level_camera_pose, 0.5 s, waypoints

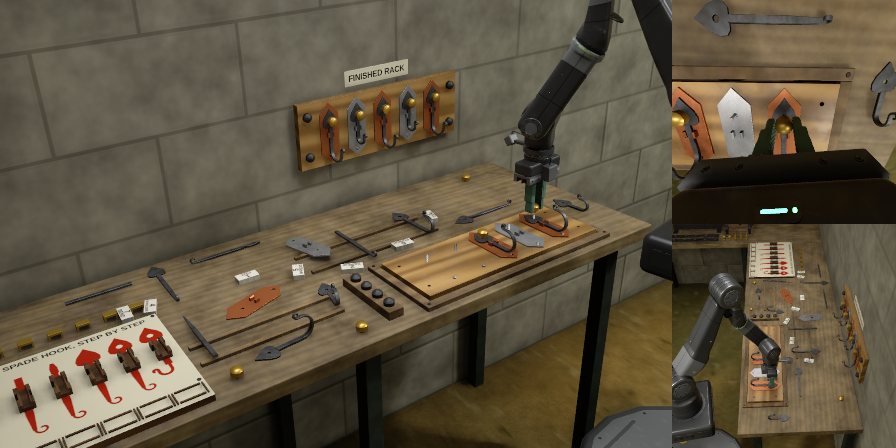R 440 709 1530, 0 100 0, 79 0 61, 24. Base. Camera 1572, -2 43 90, 100 5 0
R610677633500600500579500561024 B500500500

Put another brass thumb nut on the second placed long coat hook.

R610679633500600500579500561014
